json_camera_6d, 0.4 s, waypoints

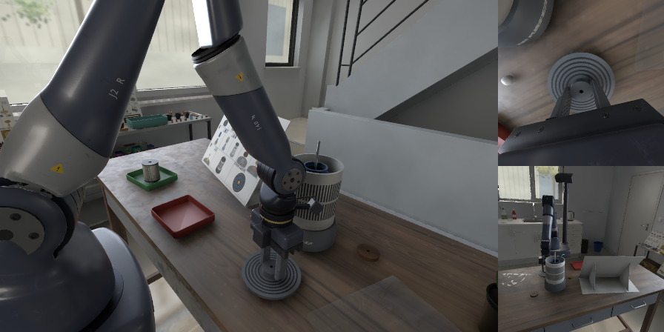R 50 214 533, -3 92 39, 56 34 -76, 39. Base. Camera 438, 3 -92 -40
{"arm": {"position": [0.050, 0.214, 0.533], "rotation": [0.830, -0.195, 0.522, 0.557, 0.343, -0.757], "gripper": 0.039}, "base": [0.000, 0.000, 0.000]}

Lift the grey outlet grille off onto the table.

{"arm": {"position": [0.050, 0.216, 0.534], "rotation": [0.830, -0.196, 0.522, 0.557, 0.342, -0.757], "gripper": 0.057}, "base": [0.000, 0.000, 0.000]}
